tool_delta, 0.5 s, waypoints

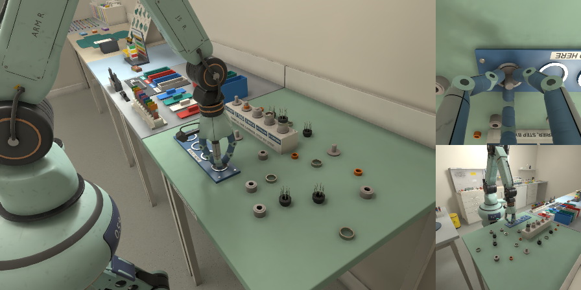R -49 468 644, 1 100 0, 0 0 100, 15, tips 0 -14 147, 14 7 147, -14 8 147. Base. Camera 497, -6 54 84, 99 11 0

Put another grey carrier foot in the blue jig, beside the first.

R499500487500500500509t500494500i503502500m496502500
